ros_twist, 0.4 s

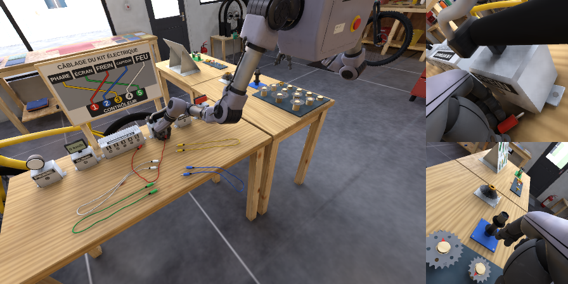R 400 -330 214, 0 2 -100, 100 0 0, 96, tips 15 -12 123, 26 105 124, 5 106 125, -16 106 122, -40 102 103. L 443 529 15, 1 -2 -100, -48 -88 1, 18, tips 14 -29 125, 22 -62 125, 5 -62 125, -11 -40 66, -27 -37 60. Base. Camera -460 742 672, 67 -39 -63, -55 -83 -7

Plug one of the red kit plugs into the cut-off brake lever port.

right_twist: {linear: {x: 0.000, y: 0.000, z: 0.000}, angular: {x: 0.00, y: 0.00, z: 0.00}}
right_gripper: {position: 0.096}
right_thumb: {thumb_x: 0.000, thumb_y: 0.000, thumb_z: 0.000}
right_index: {index_x: 0.000, index_y: 0.000, index_z: 0.000}
right_middle: {middle_x: 0.000, middle_y: 0.000, middle_z: 0.000}
right_ring: {ring_x: 0.000, ring_y: 0.000, ring_z: 0.000}
right_little: {little_x: 0.000, little_y: 0.000, little_z: 0.000}
left_twist: {linear: {x: 0.001, y: -0.001, z: -0.004}, angular: {x: 0.00, y: 0.00, z: 0.00}}
left_gripper: {position: 0.000}
left_thumb: {thumb_x: 0.001, thumb_y: -0.009, thumb_z: -0.001}
left_index: {index_x: -0.001, index_y: 0.014, index_z: 0.000}
left_middle: {middle_x: 0.000, middle_y: 0.012, middle_z: 0.000}
left_ring: {ring_x: 0.000, ring_y: 0.000, ring_z: 0.000}
left_little: {little_x: 0.000, little_y: 0.000, little_z: 0.000}
cmd_vel: {linear: {x: 0.000, y: 0.000}, angular: {z: 0.000}}
